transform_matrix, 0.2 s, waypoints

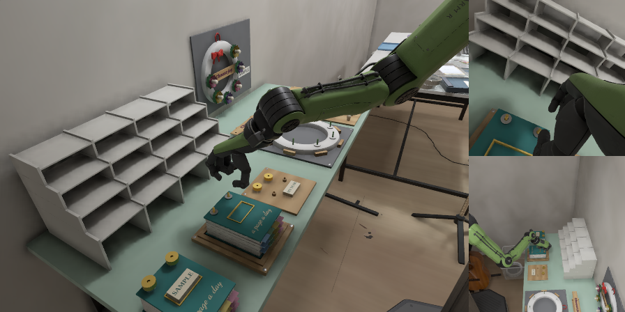R 500 -443 100, 15 6 -99, 44 -90 1, 19, tips 17 23 107, 17 71 109, 6 43 75, -10 40 66. Base. Camera 729 56 518, -38 -76 -53, -88 48 -5
matrix: 0.887 0.438 0.148 0.500 0.434 -0.899 0.058 -0.443 0.159 0.013 -0.987 0.100; gripper: 0.019; thumb: 0.017 0.023 0.107; index: 0.017 0.071 0.109; middle: 0.006 0.043 0.075; ring: -0.010 0.040 0.066
base: 0.000 0.000 0.000

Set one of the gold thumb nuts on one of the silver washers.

matrix: 0.886 0.439 0.148 0.500 0.435 -0.898 0.062 -0.443 0.160 0.009 -0.987 0.100; gripper: 0.053; thumb: 0.017 -0.001 0.124; index: 0.020 0.097 0.125; middle: 0.005 0.070 0.115; ring: -0.010 0.040 0.065
